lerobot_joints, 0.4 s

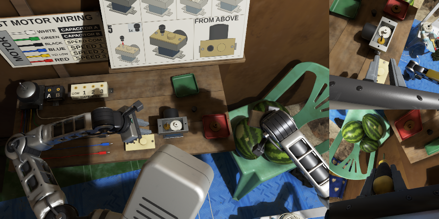R joints 115 61 -90 110 -94 91 -129, 476 -279 1027, 47 -6 -88, 5 100 -4, 29. L joints 68 51 -57 125 -98 75 8, 410 91 921, 28 -51 -81, -88 -48 -1, 22. Torso joints 302. Base. Camera 77 -44 1860, 40 8 -91, 20 -98 0
{"right_j1.pos": 115.3, "right_j2.pos": 61.0, "right_j3.pos": -89.9, "right_j4.pos": 110.4, "right_j5.pos": -94.0, "right_j6.pos": 90.9, "right_j7.pos": -129.1, "right_grip.pos": 26, "left_j1.pos": 68.4, "left_j2.pos": 51.2, "left_j3.pos": -57.3, "left_j4.pos": 125.4, "left_j5.pos": -97.9, "left_j6.pos": 75.2, "left_j7.pos": 8.2, "left_grip.pos": 20, "t1.pos": 301.9, "forward.pos": 0.0, "left.pos": 0.0, "turn_left.pos": 0.0}

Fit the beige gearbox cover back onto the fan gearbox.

{"right_j1.pos": 115.4, "right_j2.pos": 61.0, "right_j3.pos": -89.9, "right_j4.pos": 110.5, "right_j5.pos": -94.0, "right_j6.pos": 91.0, "right_j7.pos": -129.0, "right_grip.pos": 17, "left_j1.pos": 58.0, "left_j2.pos": 62.1, "left_j3.pos": -57.8, "left_j4.pos": 131.7, "left_j5.pos": -101.2, "left_j6.pos": 67.1, "left_j7.pos": 4.2, "left_grip.pos": 20, "t1.pos": 302.0, "forward.pos": -0.1, "left.pos": 0.0, "turn_left.pos": 0.0}
